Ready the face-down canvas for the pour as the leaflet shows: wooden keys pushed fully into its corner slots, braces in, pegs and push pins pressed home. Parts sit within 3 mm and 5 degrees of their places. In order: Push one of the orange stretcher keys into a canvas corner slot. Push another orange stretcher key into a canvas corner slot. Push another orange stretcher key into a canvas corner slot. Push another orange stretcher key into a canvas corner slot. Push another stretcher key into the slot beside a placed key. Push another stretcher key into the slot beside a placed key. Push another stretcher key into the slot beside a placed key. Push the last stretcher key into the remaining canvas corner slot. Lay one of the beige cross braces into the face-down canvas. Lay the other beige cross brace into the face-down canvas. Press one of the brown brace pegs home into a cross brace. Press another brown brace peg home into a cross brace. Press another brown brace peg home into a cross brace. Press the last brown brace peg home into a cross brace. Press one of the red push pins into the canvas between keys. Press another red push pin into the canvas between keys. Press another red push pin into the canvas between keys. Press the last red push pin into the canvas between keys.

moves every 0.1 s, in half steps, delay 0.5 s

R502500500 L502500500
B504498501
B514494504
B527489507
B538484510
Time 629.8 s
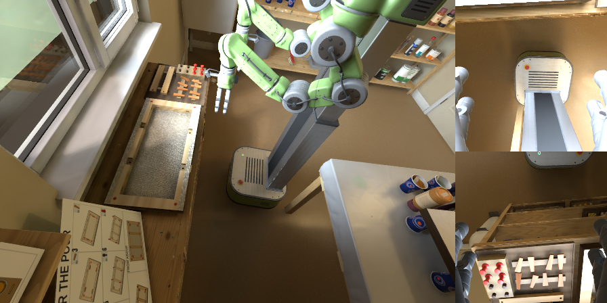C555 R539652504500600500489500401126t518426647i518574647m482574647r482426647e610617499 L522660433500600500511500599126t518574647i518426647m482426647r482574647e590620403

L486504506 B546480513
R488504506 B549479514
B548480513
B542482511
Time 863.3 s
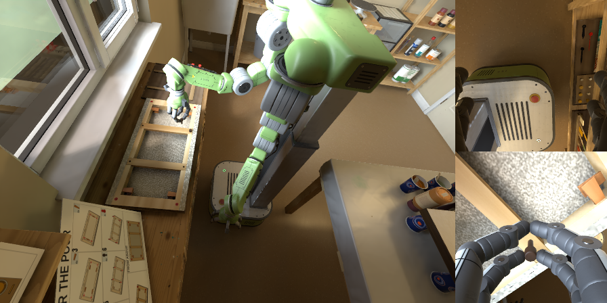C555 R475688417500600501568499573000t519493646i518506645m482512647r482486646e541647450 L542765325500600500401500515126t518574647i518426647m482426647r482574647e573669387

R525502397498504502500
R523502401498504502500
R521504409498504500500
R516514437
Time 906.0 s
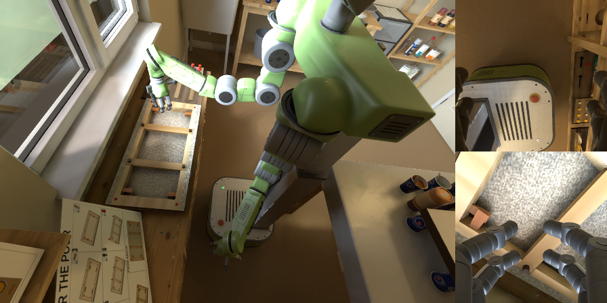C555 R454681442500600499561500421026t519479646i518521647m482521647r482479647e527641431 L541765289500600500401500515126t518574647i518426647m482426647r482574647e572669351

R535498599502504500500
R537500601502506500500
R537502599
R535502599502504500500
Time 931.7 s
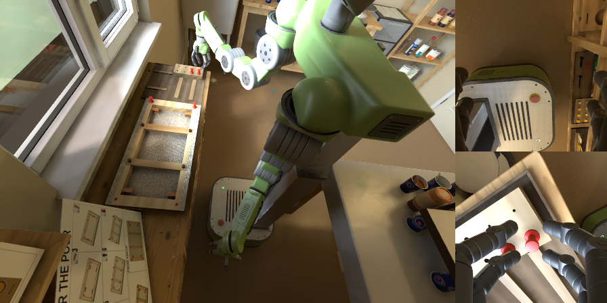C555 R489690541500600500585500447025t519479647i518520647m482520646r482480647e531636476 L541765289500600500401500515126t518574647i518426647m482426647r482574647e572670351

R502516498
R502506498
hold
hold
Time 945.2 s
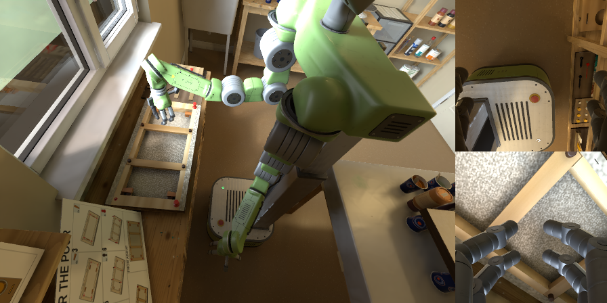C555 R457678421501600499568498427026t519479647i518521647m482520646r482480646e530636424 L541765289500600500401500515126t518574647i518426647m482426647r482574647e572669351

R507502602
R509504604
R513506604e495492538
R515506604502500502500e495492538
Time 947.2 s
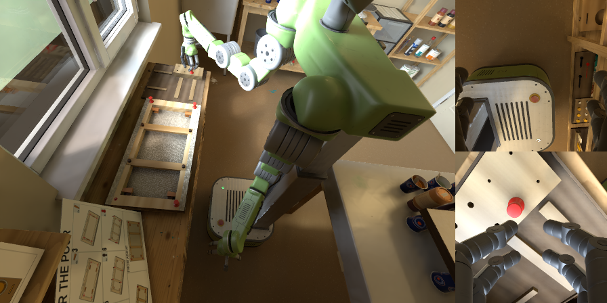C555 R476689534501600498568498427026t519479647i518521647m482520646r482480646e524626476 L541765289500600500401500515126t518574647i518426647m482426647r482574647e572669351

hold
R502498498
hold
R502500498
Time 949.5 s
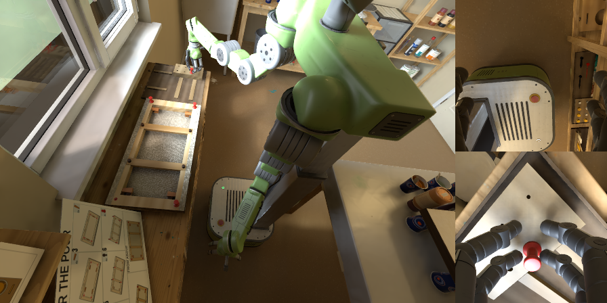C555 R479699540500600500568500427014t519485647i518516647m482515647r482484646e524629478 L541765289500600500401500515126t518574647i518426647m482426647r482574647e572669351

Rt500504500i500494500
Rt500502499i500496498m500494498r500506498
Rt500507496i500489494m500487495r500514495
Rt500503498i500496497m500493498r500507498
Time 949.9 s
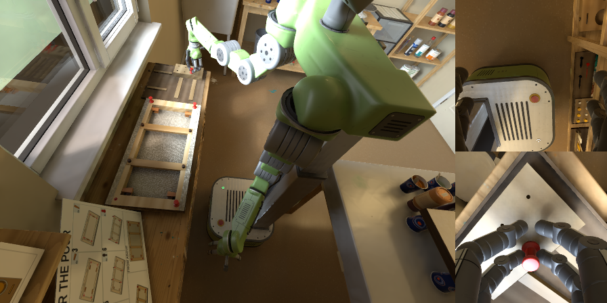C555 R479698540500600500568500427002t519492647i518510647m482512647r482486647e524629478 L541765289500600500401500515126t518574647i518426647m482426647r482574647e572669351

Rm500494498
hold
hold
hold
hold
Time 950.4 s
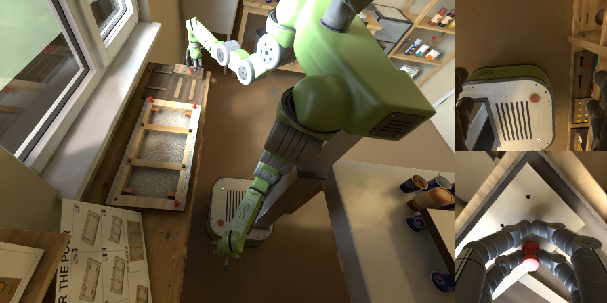C555 R479699540500600500568500427000t519495646i518507646m482512647r482487647e524629478 L541765289500600500401500515126t518574647i518426647m482426647r482574647e572669351

R502496496t500502499i500497499
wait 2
R502498498
hold
R502490498
R502478498
R502468498
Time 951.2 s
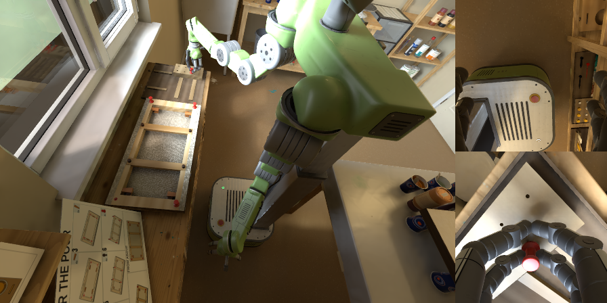C555 R479698540500600500568500427000t519494646i518508646m482512647r482487647e525629478 L541765289500600500401500515126t518574647i518426647m482426647r482574647e572669351

R502466498
R502474498i500496498
R502486498
R502496498
hold
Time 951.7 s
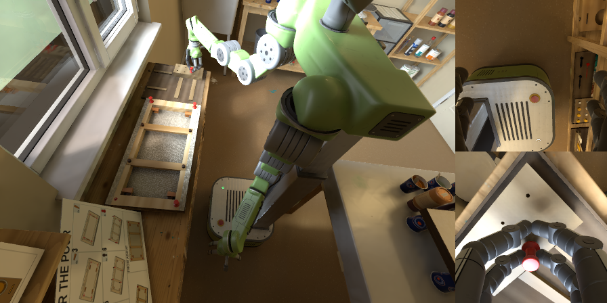C555 R479695540500600500568500427000t519494646i518508646m482512647r482487647e525628478 L541765289500600500401500515126t518574647i518426647m482426647r482574647e572669351

Ri500497499
B500502500
B500510500
B500525500
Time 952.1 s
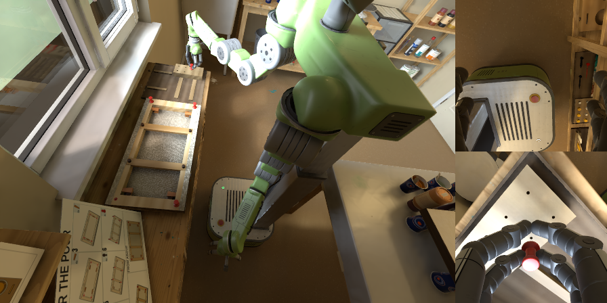C555 R479691540500600500568500427000t519494646i518507646m482512647r482487647e525627478 L541765289500600500401500515126t518574647i518426647m482426647r482574647e572669351

B500539500
B500550500
B500554500
B500552500
B500543501
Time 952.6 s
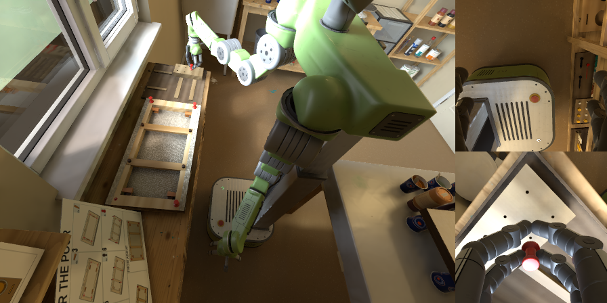C555 R479693537500600499568499427000t519494646i518507646m482512647r482487647e525627472 L541765285500600499401500515126t518574647i518426647m482426647r482574647e571669346

B500529500
B500514500
hold
hold
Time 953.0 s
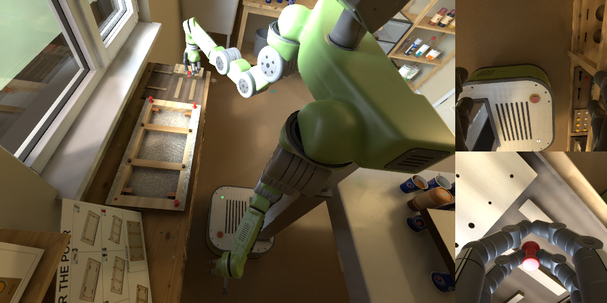C555 R478690511500600500568500427000t519494646i518507646m482512647r482487647e524627450 L540766260500600500401500515126t518574647i518426647m482426647r482574647e570669323

hold
hold
hold
hold
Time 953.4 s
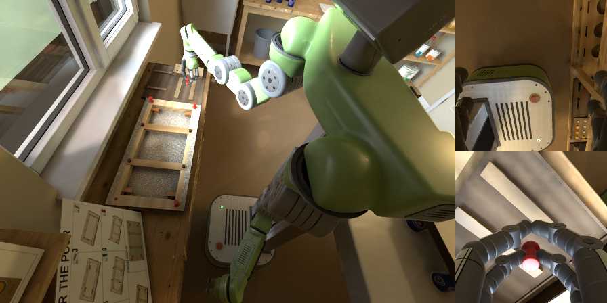C555 R478691503500600500568500427000t519494646i518507646m482512647r482487647e523627442 L539765253500600500401500515126t518574647i518426647m482426647r482574647e570669316

hold
hold
hold
hold
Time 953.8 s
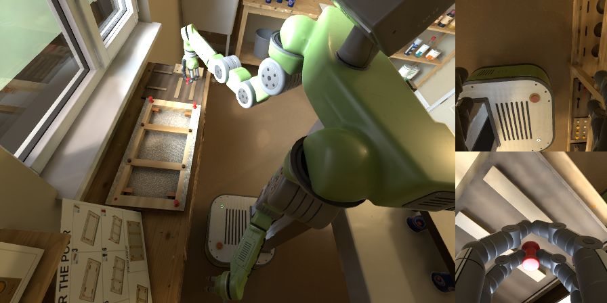C555 R478692505500600500568500427000t519494646i518507646m482512647r482487647e523627442 L539765254500600499401500515126t518574647i518426647m482426647r482574647e570669316

hold
R498496486
R495496470
R486496442
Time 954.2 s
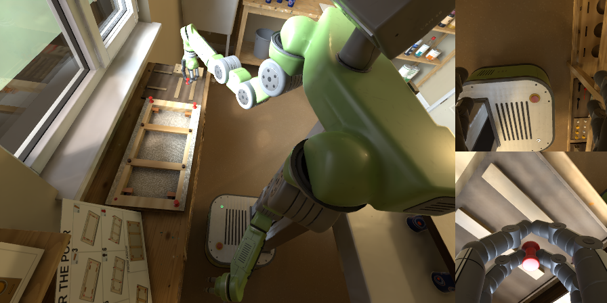C555 R478692505500600500568500427000t519494646i518507646m482512647r482487647e523627442 L539765254500600500401500515126t518574647i518426647m482426647r482574647e570669316

R479496417
R475494401
R473494395
R471494393
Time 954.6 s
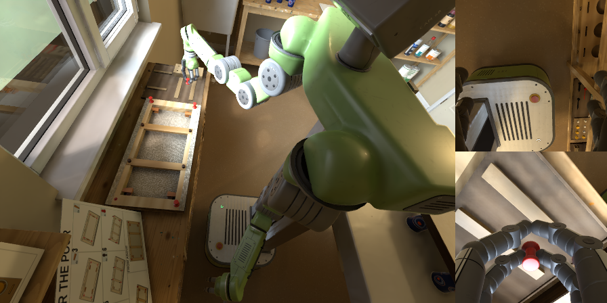C555 R477691502500600500568500427000t519494646i518507646m482512647r482487647e524628440 L539765253500600500401500515126t518574647i518426647m482426647r482574647e570669316

R471496391
R473496393
R473496393
R473496393
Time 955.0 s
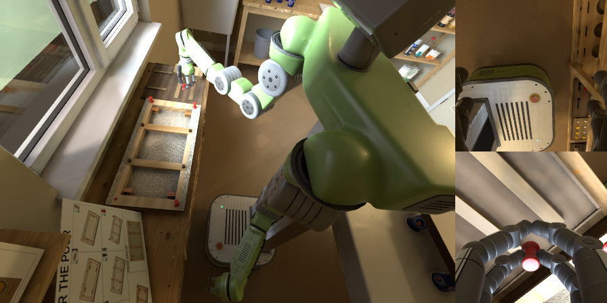C555 R472691485500600501568501427000t519494646i518507646m482512647r482487647e525634426 L539765253500600500401500515126t518574647i518426647m482426647r482574647e570669316

R473496393
R473498393
R471498393
R473498393
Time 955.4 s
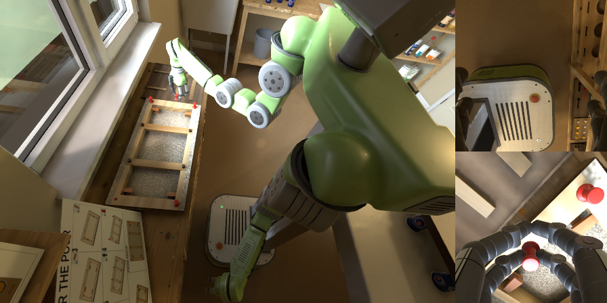C555 R466690461500600501568501427000t519494646i518507646m482512647r482487647e527638414 L539765253500600500401500515126t518574647i518426647m482426647r482574647e570669316

R473496393e495500464
R473498395498498500500e493498466
R473498395e489500468
R473498395
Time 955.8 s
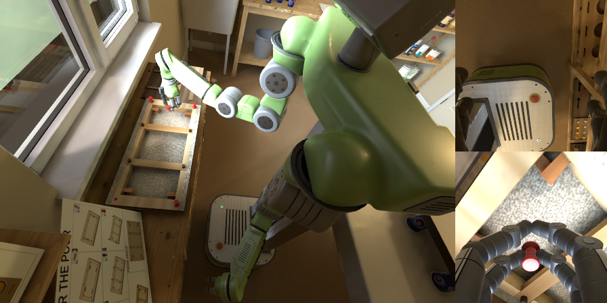C555 R458689435500600501568501427000t519494646i518507646m482512647r482487647e528641404 L539765253500600500401500515126t518574647i518426647m482426647r482574647e570669316

R473498397
R473498397
R473498395
R473498395
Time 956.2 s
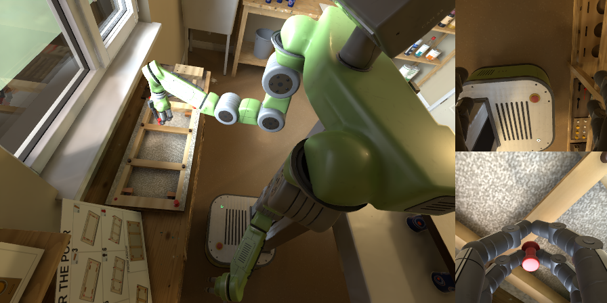C555 R453689414500600501569500427000t519494646i518507646m482512647r482487647e526641396 L539765253500600500401500515126t518574647i518426647m482426647r482574647e570669315

R473498397
R473500397
R473500395
R473500395
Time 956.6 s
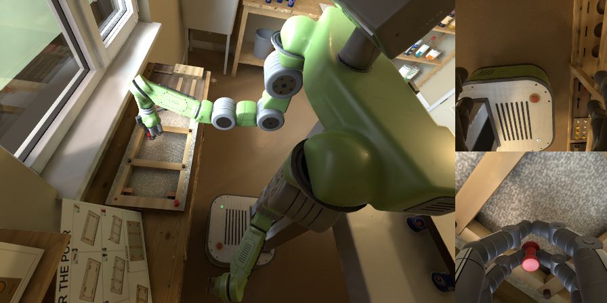C555 R446689391500600500569500427000t519494646i518507646m482512647r482487647e521641389 L539765253500600500401500515126t518574647i518426647m482426647r482574647e570669316

R473500395
R473500397
R471502399
R473510401
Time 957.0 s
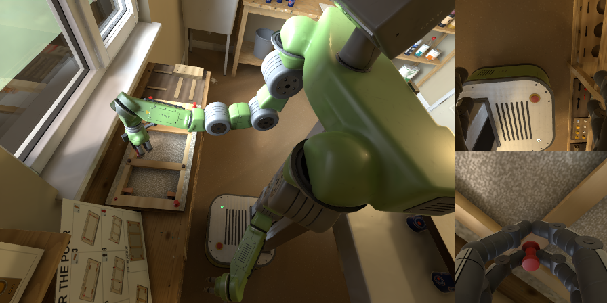C555 R440689368501600501569500427000t519494646i518507646m482512647r482487647e513639380 L539765253500600500401500515126t518574647i518426647m482426647r482574647e570669316

R475514411
R484510436
R491502466
R498500488
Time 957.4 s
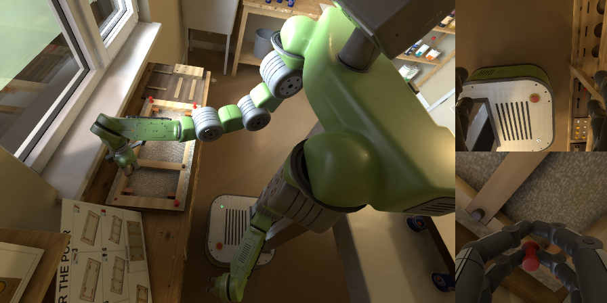C555 R433690342501600501569500427000t519494646i518507646m482512647r482487647e504635368 L539765253500600500401500515126t518574647i518426647m482426647r482574647e570669316

R500498500
hold
hold
hold
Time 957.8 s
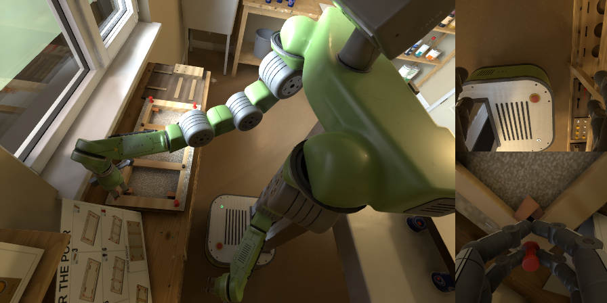C555 R429693327501600501569500427000t519494646i518507646m482512647r482487647e498629360 L539765253500600500401500515126t518574647i518426647m482426647r482574647e570669316

hold
R502500504
R502500506
hold
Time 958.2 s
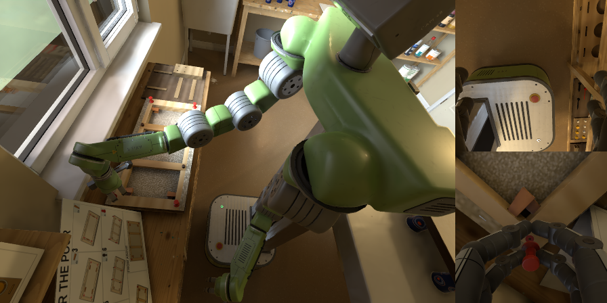C555 R429693327500600500569500427000t519494646i518507646m482512647r482487647e498629359 L539765253500600500401500515126t518574647i518426647m482426647r482574647e570669316

hold
hold
R500502502
R500504500
R502506500
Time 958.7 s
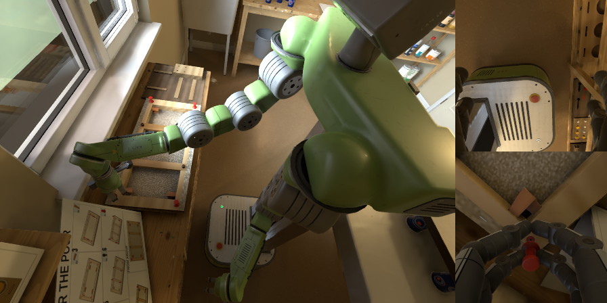C555 R429693327500600500569500427000t519494646i518507646m482512647r482487647e499630360 L539765253500600500401500515126t518574647i518426647m482426647r482574647e570669316

R502508500
R502508502500498500500
R502508502
R502510502
R502508502
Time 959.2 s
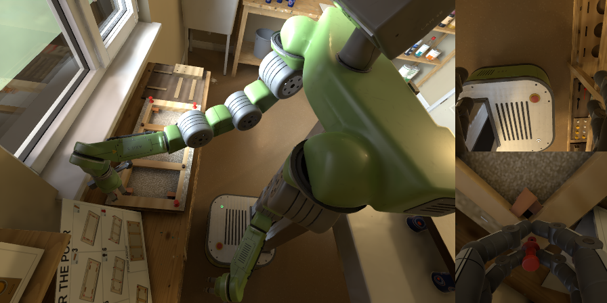C555 R428694327500600500569500427000t519494646i518507646m482512647r482487647e498630360 L539765253500600500401500515126t518574647i518426647m482426647r482574647e570669316

R502504502
hold
hold
R502504502
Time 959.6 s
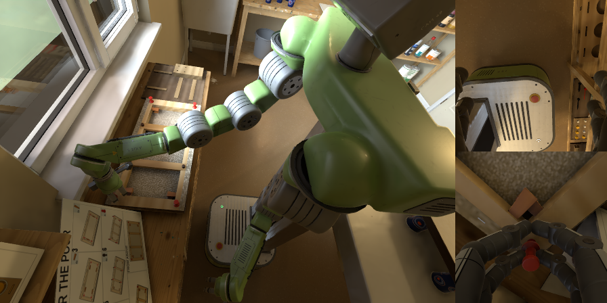C555 R428696327500600500569500428000t519494646i518507646m482512647r482487647e498630360 L539765253500600500401500515126t518574647i518426647m482426647r482574647e570669316

R502510502
R502512502
R504514502i500496498
R504514502
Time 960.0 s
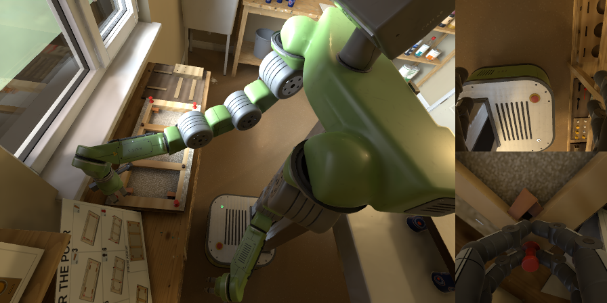C555 R428697327500600500569500428000t519494646i518507646m482511647r482487647e498630360 L539765253500600500401500515126t518574647i518426647m482426647r482574647e570669316

R504516502
R504520504
R504522504
hold
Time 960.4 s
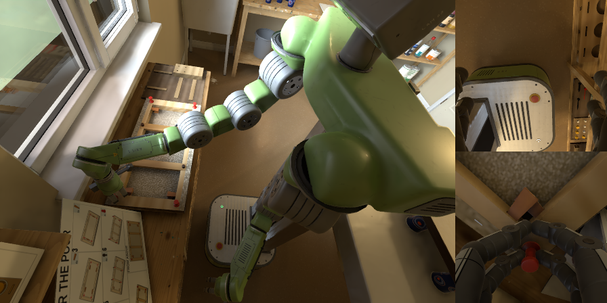C555 R428698327500600500569500428000t519494646i518507646m482511646r482487647e498630360 L539765253500600500401500515126t518574647i518426647m482426647r482574647e570669316

hold
hold
hold
hold
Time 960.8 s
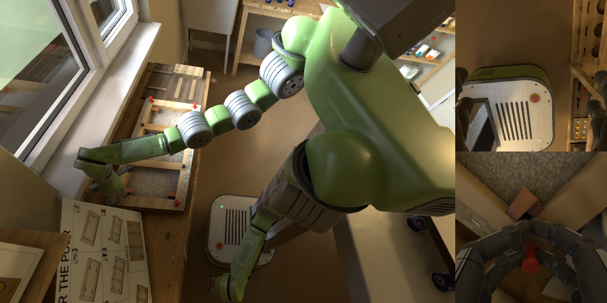C555 R428699327499600499569500428000t519494646i518507646m482511646r482487646e498631359 L540765253500600500401500515126t518574647i518426647m482426647r482574647e570669315

R504514504
R504516504
R504518504
hold
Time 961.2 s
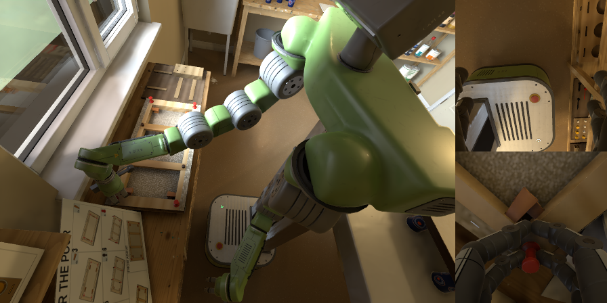C555 R428700327499600499569500428000t519494646i518507646m482511646r482487646e498631360 L540765253500600500401500515126t518574647i518426647m482426647r482574647e570669316

hold
R504506504
R504494504
R502494502t500498499i500501499m500498499r500502499
Rt500490500i500508500m500504499r500497499
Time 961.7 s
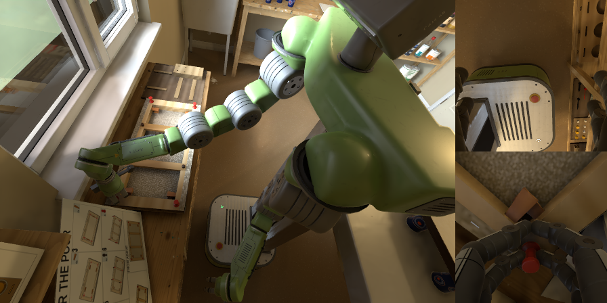C555 R428700327499600499569500428000t519494646i518507646m482511646r482487646e498631360 L540765253500600500401500515126t518574647i518426647m482426647r482574647e570669316

Rt500486500i500513501m500509500r500493500
Rt500488500i500512501m500509500r500492500
Rt500493501r500494501
R502498502m500502500
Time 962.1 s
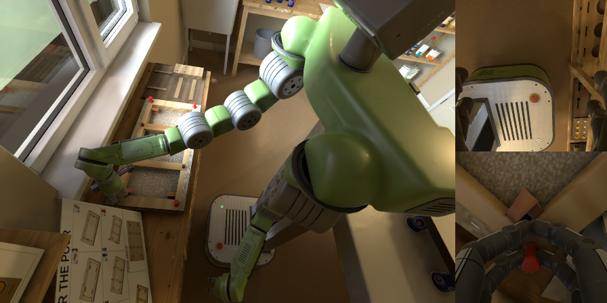C555 R428699327500600500569500428000t519494646i518508646m482512647r482487647e498631360 L539765253500600500401500515126t518574647i518426647m482426647r482574647e570669316

Rt500499500r500499500
hold
hold
hold
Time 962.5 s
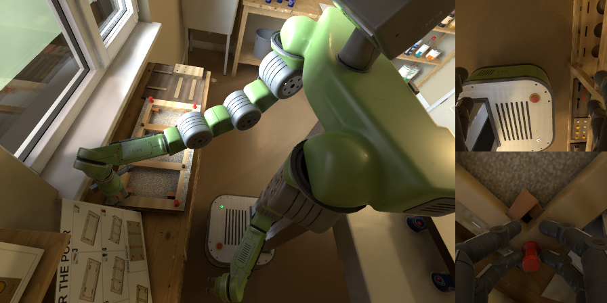C555 R428699327500600500569500428024t519480646i518520646m482521646r482479646e498631359 L539765253500600500401500515126t518574647i518426647m482426647r482574647e570669316

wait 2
R502476502
R506456506500502500500
R521456521502506498500t500503499i500495499m500495499r500505499e512494512 Le500502500
R535470539504510494500t500501500i500499500m500499500r500501500
R548502555506512492500t500503500i500496499m500496499r500504499
R554532562508514492500t500499501i500502501m500502501r500499501
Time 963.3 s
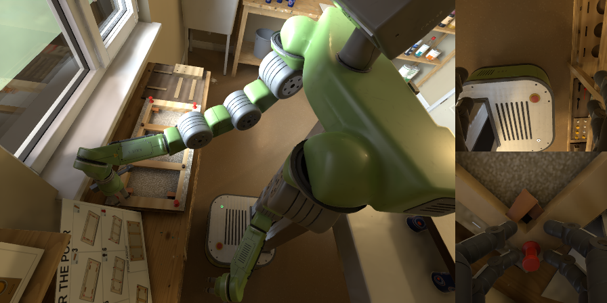C555 R428699327500600500569500428026t519479646i518521646m482521646r482479646e498631360 L539765253500600500401500515126t518574647i518426647m482426647r482574647e570669316

R541536549506512492500
R525526527504506494500
R510514514i500501500r500499500
hold
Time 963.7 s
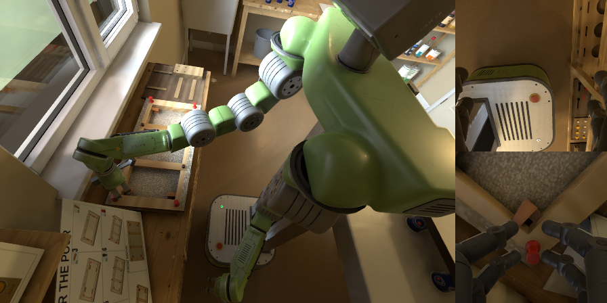C555 R433691333502600501565500424022t519480646i518519646m482519646r482481646e504633364 L539765253500600500401500515126t518574647i518426647m482426647r482574647e570669316

hold
hold
R504510502500502500500
R506522502
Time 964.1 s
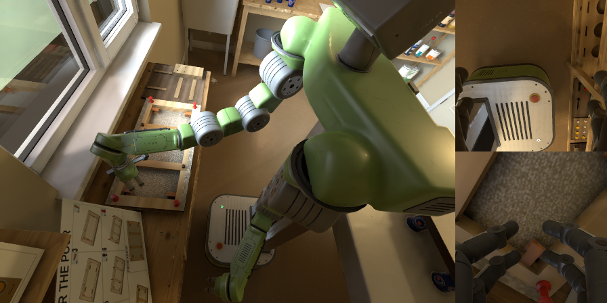C555 R441698342507600505560500420024t519480647i518520647m482520647r482480647e508638367 L539765253500600500401500515126t518574647i518426647m482426647r482574647e570669316

R504528502
R500526502
R496516502
R494504502
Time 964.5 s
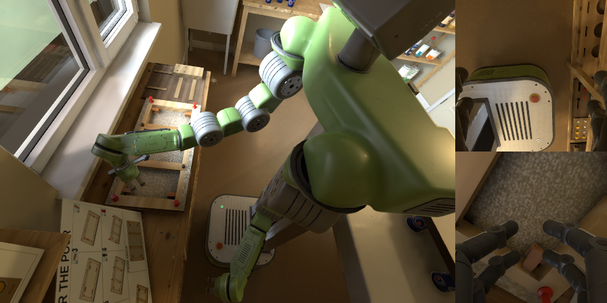C555 R441699342507600505560500420025t519480647i518520647m482520647r482480647e508638367 L539765253500600500401500515126t518574647i518426647m482426647r482574647e570669316

R494498500
R494498500
R496498500
R498498498
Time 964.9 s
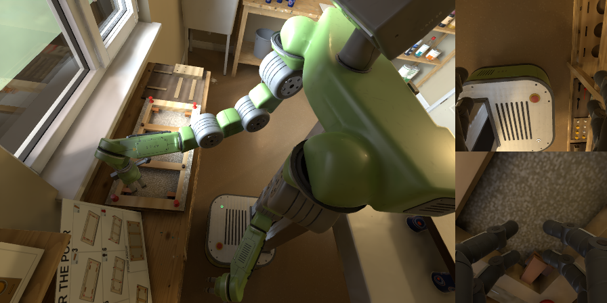C555 R441704342507600505559500419025t519480647i518520647m482520647r482480647e508640367 L539765253500600500401500515126t518574647i518426647m482426647r482574647e570669316

R500498496
hold
Rm500499499
R502500500
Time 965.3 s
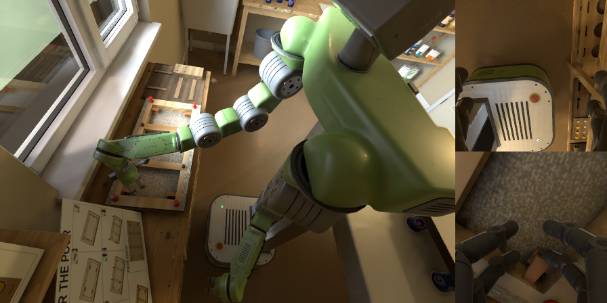C555 R439704342507600505559500419025t519480647i518520647m482521647r482480647e506639367 L539765253500600500401500515126t518574647i518426647m482426647r482574647e570669316

hold
hold
R508472506t500497500i500503500m500502500r500497500
R518446513t500492500i500508500m500509500r500492500
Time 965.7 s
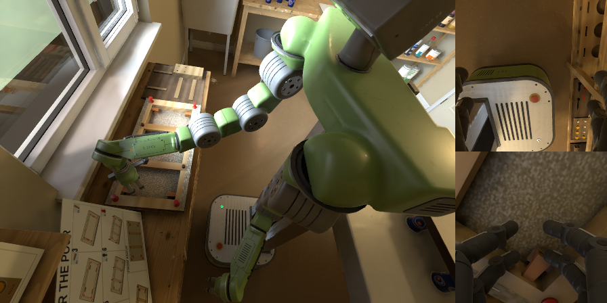C555 R439704341507600505559500420025t519480647i518520647m482521647r482480647e506639367 L539765253500600500401500515126t518574647i518426647m482426647r482574647e570669316

R531436527t500487500i500514500m500514500r500487500
R541434543t500484500i500517500m500517500r500483500
R548434553t500485500i500516500m500515500r500484500
R550434555
R548438553
